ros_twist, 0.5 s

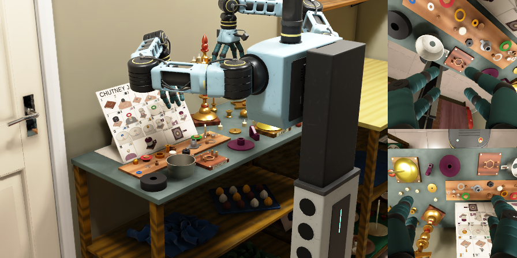R 449 -180 327, 0 0 -100, 0 100 0, 112, tips 19 -66 131, 19 66 131, -19 66 131, -19 -66 131. L 465 87 240, -25 -15 -96, 53 -85 0, 36, tips 19 26 131, 19 -27 131, -19 -27 131, -19 27 131. Base. Camera -919 1446 887, 64 -67 -36, -73 -69 -1

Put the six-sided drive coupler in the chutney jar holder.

right_twist: {linear: {x: 0.000, y: 0.000, z: 0.000}, angular: {x: 0.00, y: 0.00, z: 0.00}}
right_gripper: {position: 0.112}
right_thumb: {thumb_x: 0.000, thumb_y: 0.000, thumb_z: 0.000}
right_index: {index_x: 0.000, index_y: 0.000, index_z: 0.000}
right_middle: {middle_x: 0.000, middle_y: 0.000, middle_z: 0.000}
right_ring: {ring_x: 0.000, ring_y: 0.000, ring_z: 0.000}
left_twist: {linear: {x: 0.010, y: -0.082, z: -0.182}, angular: {x: -0.17, y: 0.20, z: 0.49}}
left_gripper: {position: 0.040}
left_thumb: {thumb_x: 0.000, thumb_y: 0.015, thumb_z: 0.002}
left_index: {index_x: 0.000, index_y: -0.019, index_z: 0.006}
left_middle: {middle_x: 0.000, middle_y: -0.019, middle_z: 0.006}
left_ring: {ring_x: 0.000, ring_y: 0.019, ring_z: 0.006}
cmd_vel: {linear: {x: 0.000, y: 0.000}, angular: {z: 0.000}}
